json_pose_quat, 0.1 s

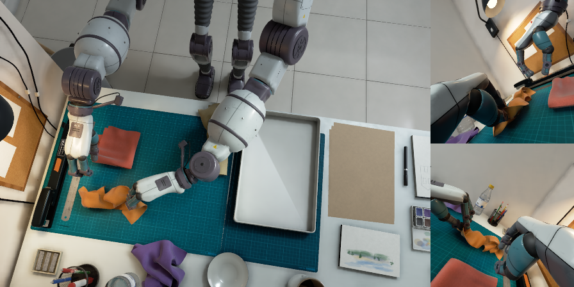R 754 -323 84, 35 -3 -94, 94 -7 35, 30, tips 22 32 153, 30 83 155, 6 83 155. L 840 -180 44, 37 -58 -72, -44 57 -69, 0, tips 21 -48 154, 30 -64 155, 6 -61 155. Base. Camera 924 78 1038, -29 -3 -96, -14 99 1
{"right": {"position": [0.754, -0.323, 0.084], "rotation": [0.131, 0.720, 0.671, 0.119], "gripper": 0.030, "thumb": [0.022, 0.032, 0.153], "index": [0.030, 0.083, 0.155], "middle": [0.006, 0.083, 0.155]}, "left": {"position": [0.840, -0.180, 0.044], "rotation": [0.091, -0.288, 0.883, -0.361], "gripper": 0.000, "thumb": [0.021, -0.048, 0.154], "index": [0.030, -0.064, 0.155], "middle": [0.006, -0.061, 0.155]}, "base": [0.000, 0.000, 0.000]}

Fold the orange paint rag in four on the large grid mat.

{"right": {"position": [0.754, -0.321, 0.082], "rotation": [0.132, 0.717, 0.672, 0.129], "thumb": [0.021, 0.033, 0.153]}, "left": {"position": [0.839, -0.177, 0.049], "rotation": [0.088, -0.293, 0.881, -0.359], "thumb": [0.022, -0.057, 0.152], "index": [0.029, -0.056, 0.153], "middle": [0.006, -0.058, 0.153]}}
